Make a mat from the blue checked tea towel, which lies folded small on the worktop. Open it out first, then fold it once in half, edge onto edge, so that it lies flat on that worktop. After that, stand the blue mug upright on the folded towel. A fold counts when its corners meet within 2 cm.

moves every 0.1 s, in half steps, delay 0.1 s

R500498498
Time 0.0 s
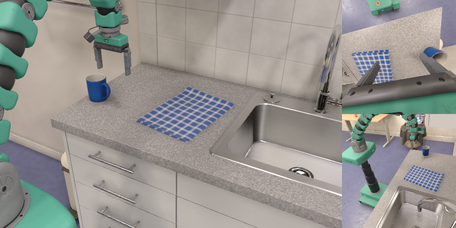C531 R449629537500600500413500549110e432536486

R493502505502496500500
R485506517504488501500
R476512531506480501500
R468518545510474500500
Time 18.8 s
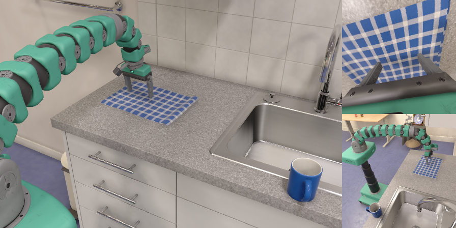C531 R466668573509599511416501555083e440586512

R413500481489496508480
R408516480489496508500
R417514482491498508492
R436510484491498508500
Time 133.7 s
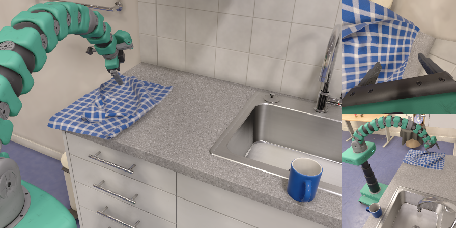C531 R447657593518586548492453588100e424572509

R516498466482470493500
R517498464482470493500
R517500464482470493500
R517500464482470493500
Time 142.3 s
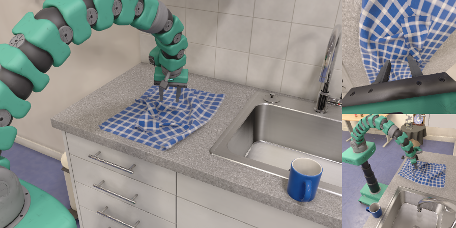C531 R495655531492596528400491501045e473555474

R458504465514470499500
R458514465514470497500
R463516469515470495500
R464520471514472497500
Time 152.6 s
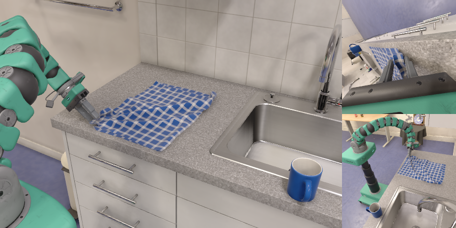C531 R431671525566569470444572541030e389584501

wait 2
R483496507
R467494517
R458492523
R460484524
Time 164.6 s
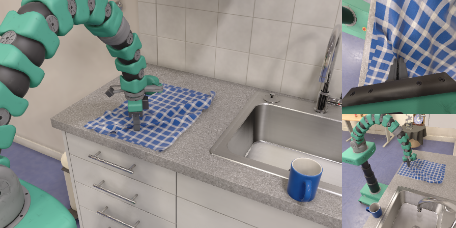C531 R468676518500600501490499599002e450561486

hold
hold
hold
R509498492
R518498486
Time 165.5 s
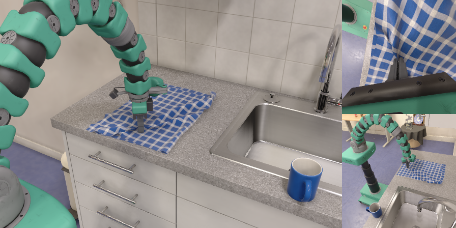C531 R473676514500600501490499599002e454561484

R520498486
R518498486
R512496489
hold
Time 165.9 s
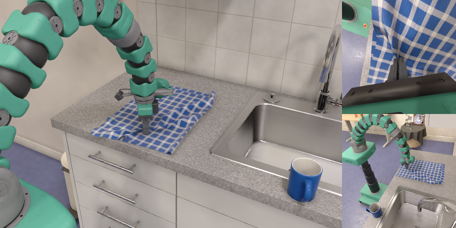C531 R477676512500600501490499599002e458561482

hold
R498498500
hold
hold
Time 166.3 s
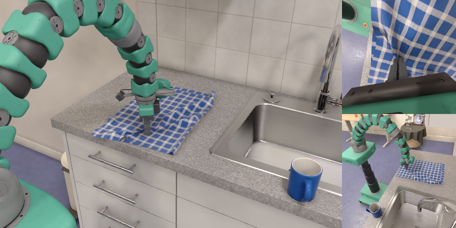C531 R478676511500600501490499599002e458561481

R502496500500494500500
R504494499500486500500
R508494498500478500500
R510494498498474500500
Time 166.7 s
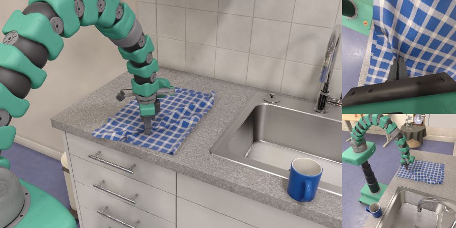C531 R478676511500600501483499599002e458561481

R510496498500470500500
R510498498500470498500
R508498498502474498500
R504500501502480500500
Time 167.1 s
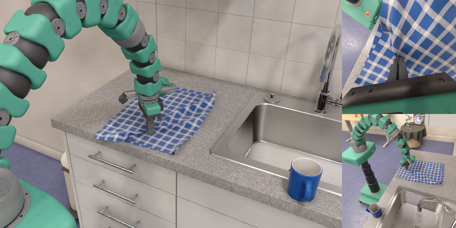C531 R481676511500600501462500593002e460561481

R502502500500488500500
R502506500500494500500
hold
R500502498
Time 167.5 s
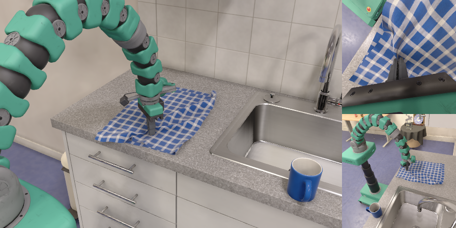C531 R481677511500600501455499589002e461562481

hold
hold
R501502496500500500510
R502502491500500500514
R504502489
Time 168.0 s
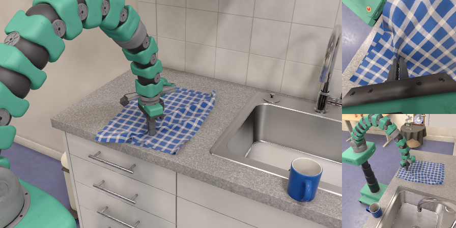C531 R481677511500600501455499589015e462562480

R504502491500500500508
R502502491
R502502491
R503502493
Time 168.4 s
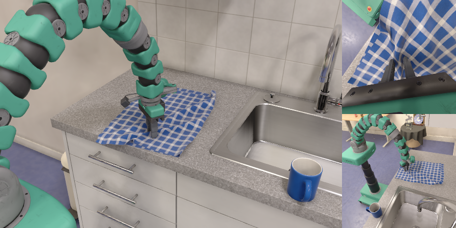C531 R482677509500600501455499589023e462561479

hold
hold
R500502498498502498500
R501502496
R501502496498500498500
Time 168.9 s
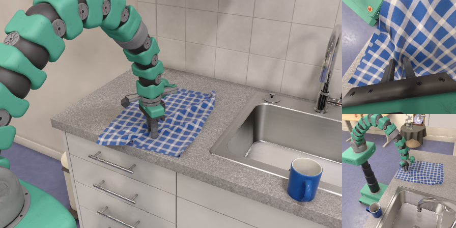C531 R482677509501600500455500589023e462561479

hold
hold
R500502498
R500502498500502500506
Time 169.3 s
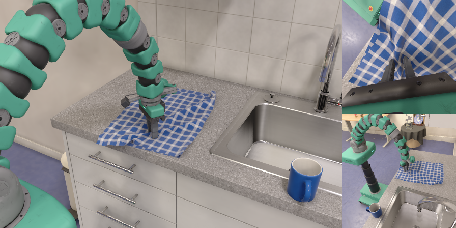C531 R483677509501600500455501589024e462561480

R501502496
R503502493500500500512
R502502491
R502502491500500500506
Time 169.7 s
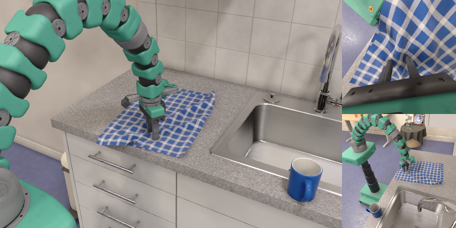C531 R483677508501600500455501589035e462561479

R502502491
R502502491500500500507
R504502491
R504504491
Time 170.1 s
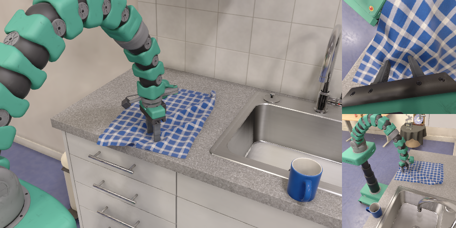C531 R483677507501600500455500589048e463561478

hold
hold
hold
R499482496
R500460498500502500503
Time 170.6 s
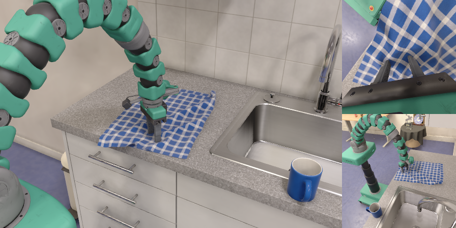C531 R484677506501600500454500589048e464561478

R507436507502498498500
R518424519504494497508
R534426540509488494500
R551434559516482489504
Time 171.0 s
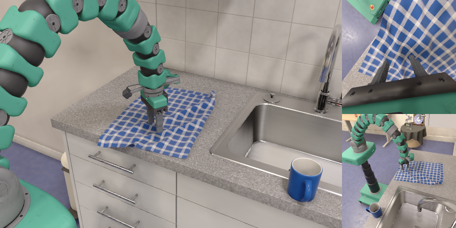C531 R486665508502600501453500588056e462553475

R561450569518480486500
R565462571518478486500
R568474576518478486500
R568488576517478484500
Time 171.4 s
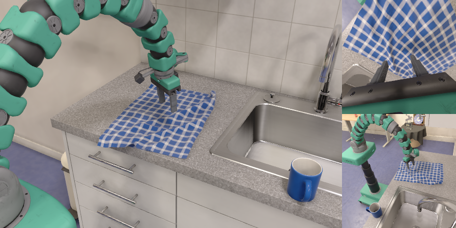C531 R498654522509599514440494580060e465550475

R569496580517480482500
R569498580517480482500
R571498578517480482500
R571498578517480482500
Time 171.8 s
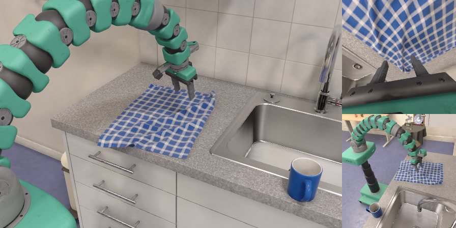C531 R513652540516595527428492569060e471558480

R567504579516480480500
R566510577516482480500
R560520568515484481500
R552526559515484481500
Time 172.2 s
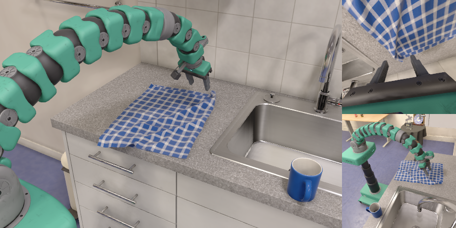C531 R527653557522589540418495557060e476573487

R537526544511488485500
R524522528508492490500
R511508516
hold
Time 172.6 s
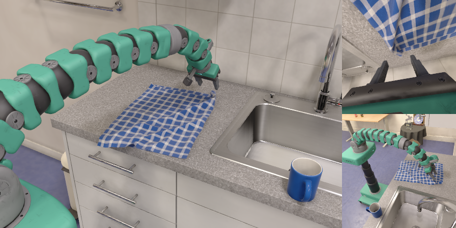C531 R536658567527583548413499549060e480587490

R500498500502500498500
hold
R500500498502500500496
R509512504505500497500
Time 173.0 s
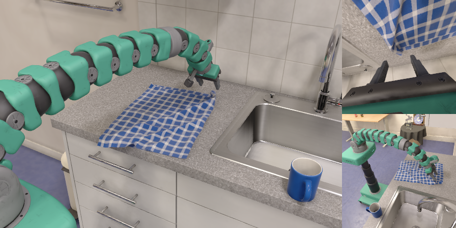C531 R536659568528582550413500549060e480588491

R516522511511500494492
R520530516515500491500
R522530516515500491500
R515534511509500494500
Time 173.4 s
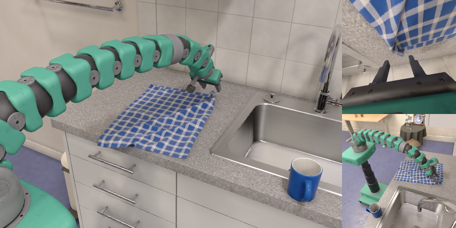C531 R539664570531578555413500549052e482594490

R505536505
R498534500
R500528500
R500514500
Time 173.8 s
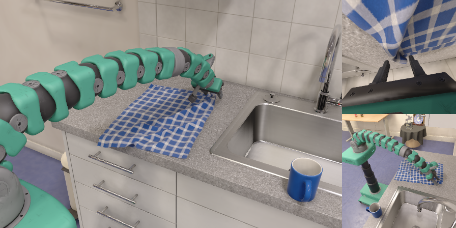C531 R541672572532575558413500549052e483602490

R498500500
hold
R500494500502500500482
R500496500
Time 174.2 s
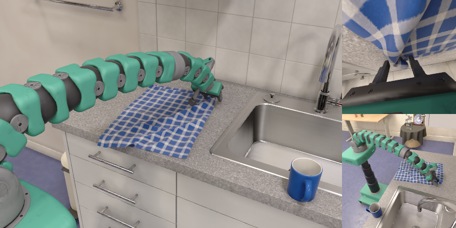C531 R541674572532575558413500549052e483604490

hold
hold
R500496498500500500483
hold
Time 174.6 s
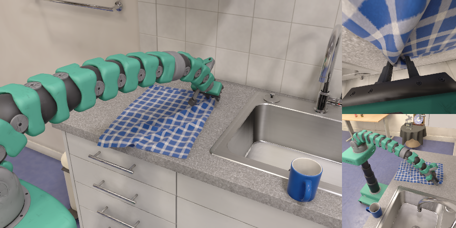C531 R541674572532574558413500549034e483604490

hold
hold
R500496498500500500491
R500496498500500500491
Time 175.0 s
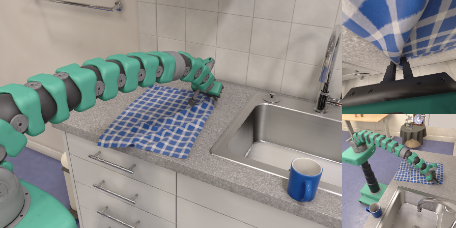C531 R541674572532575558413500549007e483604490

R500496498500500498495
hold
hold
hold
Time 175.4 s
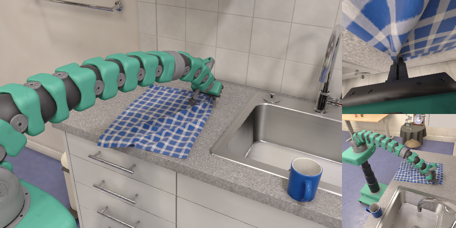C531 R542674572533574558413501549002e483604490

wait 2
R512496498504502499500
R524496497507504496500
R532496498509504494500
R532494498509504492500
R534496495509504494500
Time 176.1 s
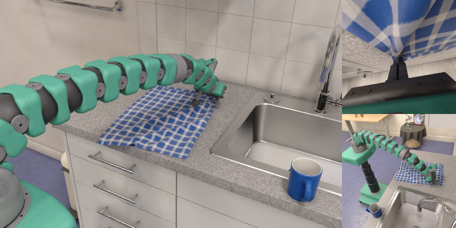C531 R546674572536571560414500550002e485607489

R532496496507504495500
R530498496507504495500
R524498495507504495500
R516494497
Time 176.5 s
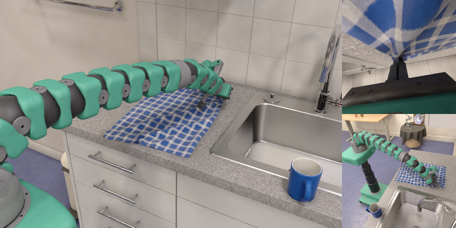C531 R553674571540567563415501553002e487612487

hold
hold
hold
R509496494500500500520
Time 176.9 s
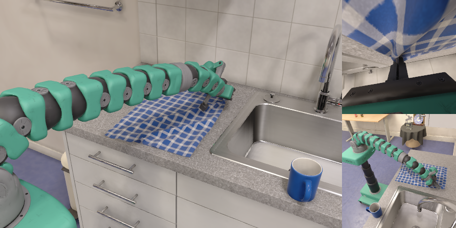C531 R555674571542565564416501554002e488613487

R518496488500500500540
R524498485502500498540
R518500486500500500539
R510500490
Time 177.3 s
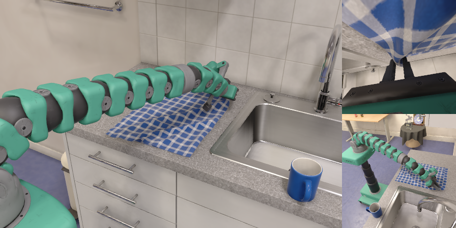C531 R558673570542564564416502554035e490615485

R503498495500500500500
hold
hold
hold
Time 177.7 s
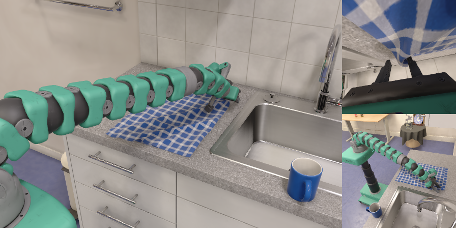C531 R559674569542565564416501554043e491617484

hold
R495476497
R487456494498498500500
R470438492495498503500
R453432501495498505500
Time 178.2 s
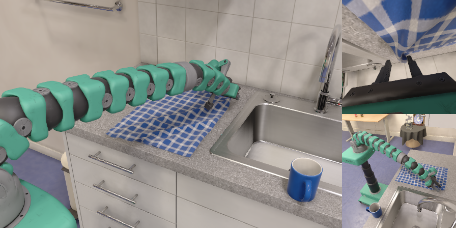C531 R558670568541565564415502553043e491610484

R431452522495496505500
R416480537495496505497
R408494551497498505500
R408500549497498505500
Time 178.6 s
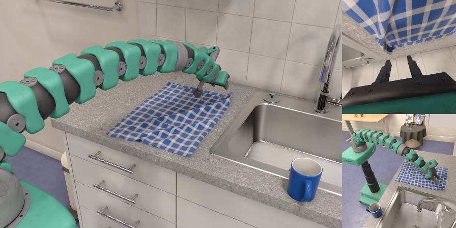C531 R545660572538568563414501551043e483593488

R410498549
R410496551498498502500
R409500555499498504500
R413504554498498502500
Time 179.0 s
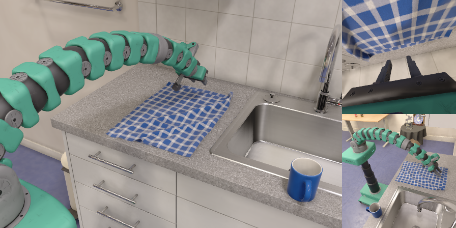C531 R525661583535570562413499550040e470590496

R415508556498498500500
R417508555
R423512552498500500500
R429512545
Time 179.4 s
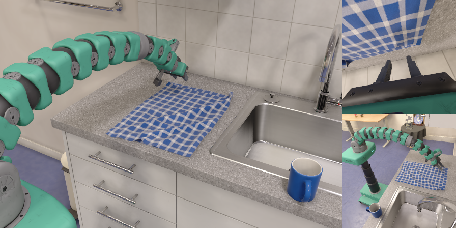C531 R507663595534571562413499549040e457594505

R450506534
R465504521498498498500
R484502509
hold
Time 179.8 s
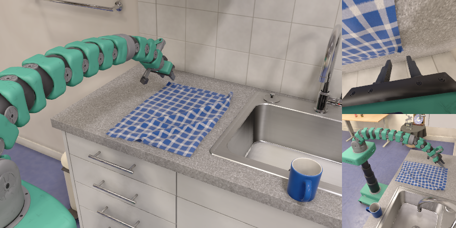C531 R495666602534572560413500549040e447600510

hold
R500496500
hold
R509502492502500500504
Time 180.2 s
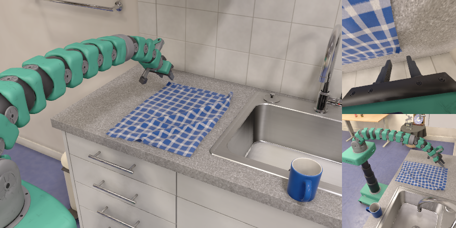C531 R495666603534572560413500548040e447601511

R522510479
R533518473502500500507
R533528473
R522534479
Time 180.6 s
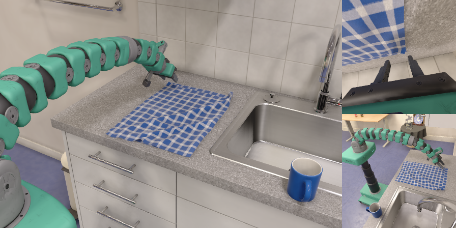C531 R499668600534571561413500549047e450600509

R510528490
R500518498
hold
hold
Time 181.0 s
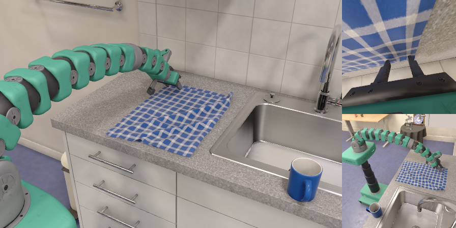C531 R502675597534572561413500548047e453604508

hold
hold
R500498498
R500500498
hold
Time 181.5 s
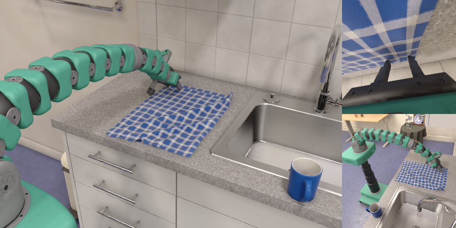C531 R502675597534571561413500548047e453605508

hold
hold
hold
R500498500
hold
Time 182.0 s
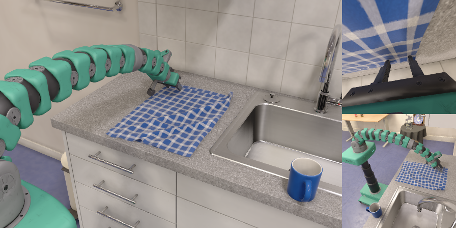C531 R502675597534571561413500548047e453605508

hold
hold
R500498498500500500488
R501496496
R505496495500500500490
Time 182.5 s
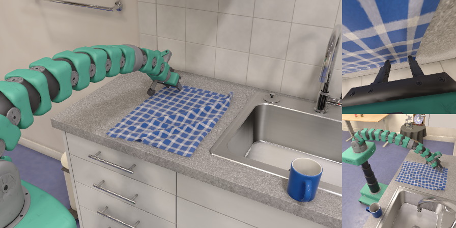C531 R502675597534571561412500548047e453605508

R507496495500500500490
R507496495500500500490
R505496495500500500490
R507496495500500500490
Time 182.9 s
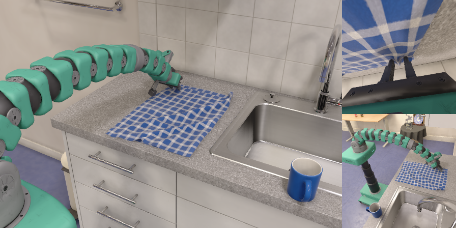C531 R504675596534572561412500548025e455605507

R507496495500500500474
R507496495
hold
hold
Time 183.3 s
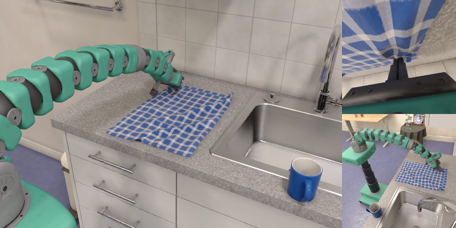C531 R505675596534572561412500548002e456604507

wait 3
R500480500
R500462502
R500450502
R503446505
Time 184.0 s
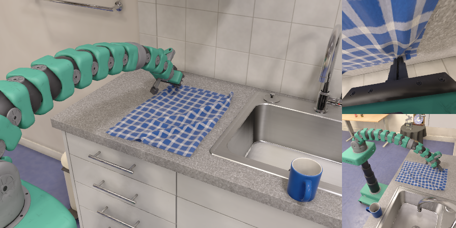C531 R505672596534572561412500548002e456602506

R504444509504500497500
R504446511505500497500
R504456509
R504466509504500499500
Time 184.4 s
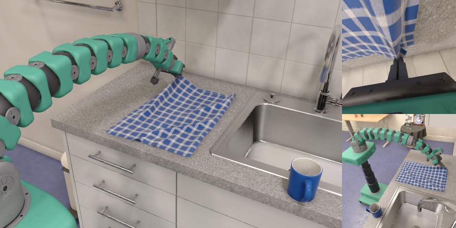C531 R506661598534570563413500548002e456596506

R503482504
hold
hold
R498496498
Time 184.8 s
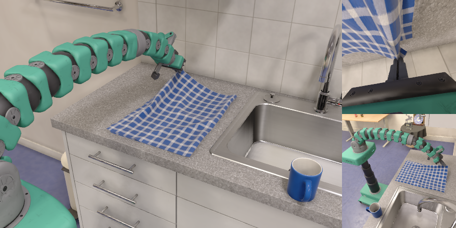C531 R507657599535569564413499548002e456595506

hold
hold
hold
R503514504502500498500
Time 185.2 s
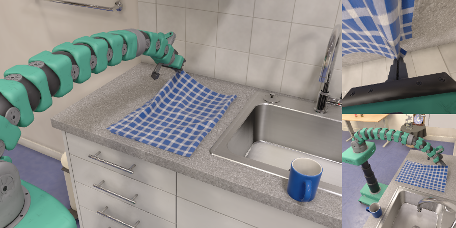C531 R507657599535569564413499548002e456594506

R507534507504500497500
R508546509505500497500
R507544507505500497500
R505540505
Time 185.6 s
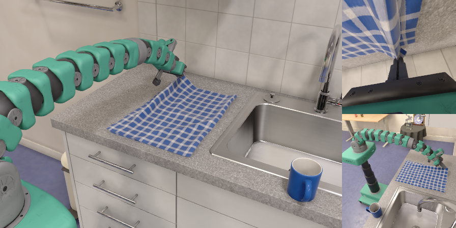C531 R508665601536567565413499549002e456602507

R505538503
R502536500
R502528502
R502514500
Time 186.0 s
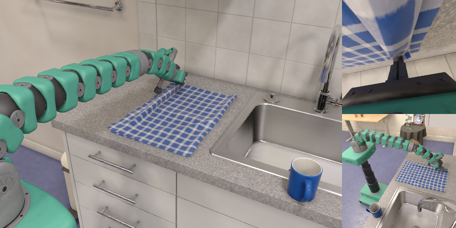C531 R509673602536566566413500549002e457613507

R500506498
hold
hold
hold
